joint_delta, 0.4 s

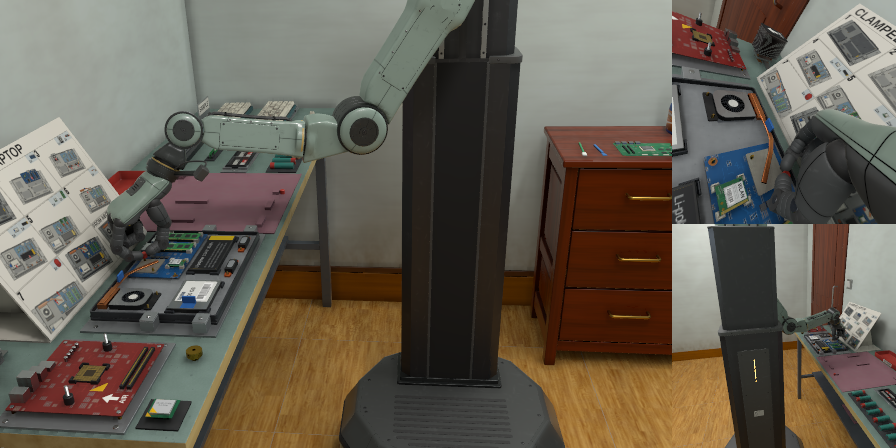R joints 74 27 73 15 -66 -25, 324 -624 27, 0 0 -100, 62 -78 0, 0, tips 23 41 129, 25 66 131, 8 54 78, -13 51 69. Torso joints 671. Base. Camera 1442 -106 618, -90 -11 -41, -11 99 -4

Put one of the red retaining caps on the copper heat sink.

R500501490501509497500t501504498i501496497m500500500r500500499 B500500500
